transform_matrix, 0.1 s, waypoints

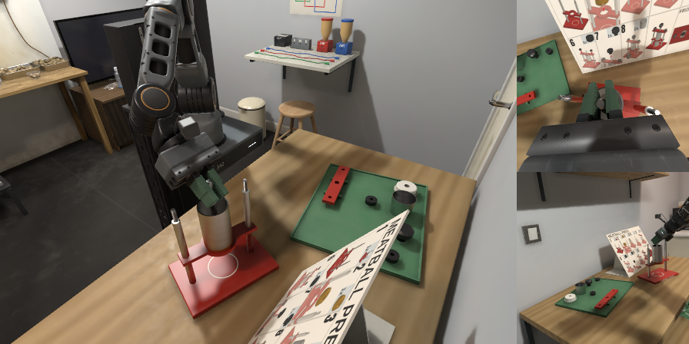R 498 -352 217, 77 -5 -64, -6 -100 0, 12. Base. Camera 810 -605 545, -52 62 -58, 78 62 -4
matrix: 0.637 -0.058 0.769 0.498 -0.036 -0.998 -0.046 -0.352 0.770 0.001 -0.638 0.217; gripper: 0.012
base: 0.000 0.000 0.000

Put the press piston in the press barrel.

matrix: 0.642 -0.056 0.764 0.498 -0.031 -0.998 -0.047 -0.352 0.766 0.007 -0.643 0.216; gripper: 0.025
base: 0.001 0.000 0.001
